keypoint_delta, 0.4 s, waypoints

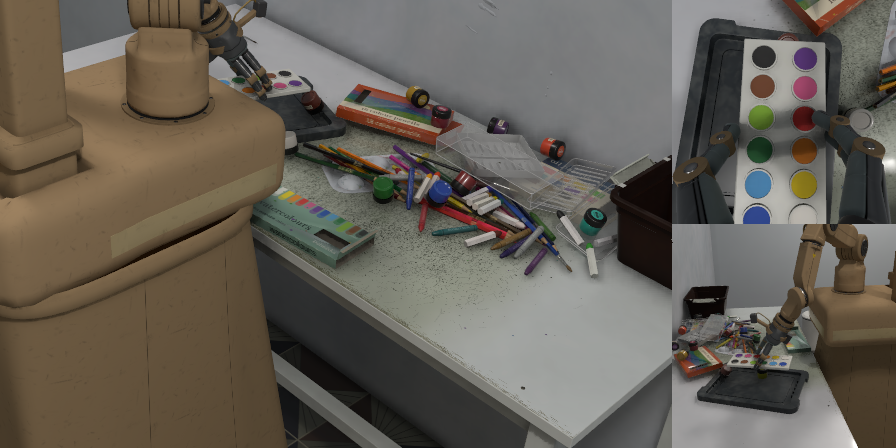R -79 791 1605, 48 85 24, 53 -7 -84, 70, tips 0 -47 122, 10 31 123, -10 43 123. Camera 876, 4 55 83, 100 -8 0

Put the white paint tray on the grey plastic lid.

R482514535501498492491502520t500508500i500498500m500488500
